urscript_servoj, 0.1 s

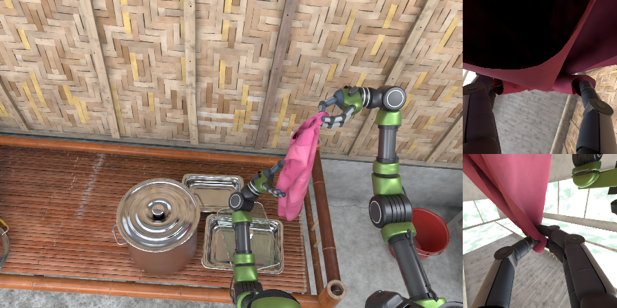R joints -10 85 54 86 -87 -132, 601 95 940, -71 71 0, -71 -71 0, 0, tips 0 -4 145, 12 3 145, -12 4 148. L joints 6 24 82 134 -58 -153, 615 147 630, -26 -51 82, 95 -27 13, 126, tips 0 75 145, 12 -74 147, -12 -74 147. Torso joints 448. Camera -176 384 1783, 60 -3 -80, 4 -100 7
servoj([-0.1698, 1.4751, 0.9397, 1.5082, -1.5155, -2.2998]) # right
rq_move(255) # right
set_thumb([0.000, -0.004, 0.145]) # right
set_index([0.012, 0.003, 0.145]) # right
set_middle([-0.012, 0.004, 0.148]) # right
servoj([0.1107, 0.4135, 1.4355, 2.3450, -1.0090, -2.6713]) # left
rq_move(0) # left
set_thumb([0.000, 0.075, 0.145]) # left
set_index([0.012, -0.074, 0.147]) # left
set_middle([-0.012, -0.074, 0.147]) # left
set_torso([0.448])

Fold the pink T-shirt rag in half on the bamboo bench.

servoj([-0.1699, 1.4751, 0.9394, 1.5092, -1.5156, -2.2999]) # right
rq_move(254) # right
set_thumb([0.000, 0.026, 0.126]) # right
set_index([0.012, -0.018, 0.134]) # right
set_middle([-0.012, -0.021, 0.133]) # right
servoj([0.1003, 0.4656, 1.3728, 2.3954, -1.0694, -2.7357]) # left
set_index([0.012, -0.074, 0.146]) # left
set_middle([-0.012, -0.074, 0.146]) # left
